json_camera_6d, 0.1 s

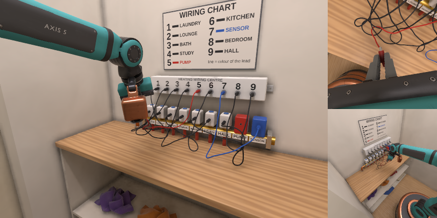R -78 9 655, 16 79 60, 97 -23 3, 11. Camera 366, -2 -97 -25
{"arm": {"position": [-0.078, 0.009, 0.655], "rotation": [-0.159, -0.575, 0.803, 0.974, -0.226, 0.030], "gripper": 0.011}}

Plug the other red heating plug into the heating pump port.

{"arm": {"position": [0.010, -0.010, 0.617], "rotation": [-0.019, -0.599, 0.800, 0.984, -0.155, -0.092], "gripper": 0.000}}
